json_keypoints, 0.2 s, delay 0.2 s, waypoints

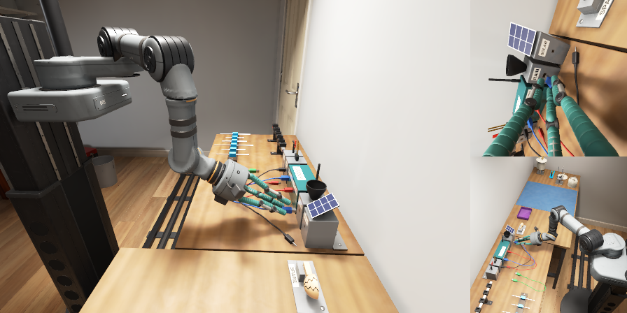R 685 -148 62, 87 2 -50, -22 -88 -42, 19. Base. Camera 578 -666 457, -4 90 -42, 100 5 -1
{"arm": {"points": [580.8, -150.9, 121.3, 689.2, -131.1, 70.0, 680.8, -165.4, 53.7]}, "base": [0.0, 0.0, 0.000]}

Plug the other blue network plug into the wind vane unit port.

{"arm": {"points": [593.5, -150.3, 121.3, 699.9, -139.0, 65.9, 695.5, -156.6, 57.6]}, "base": [0.0, -0.4, 0.000]}
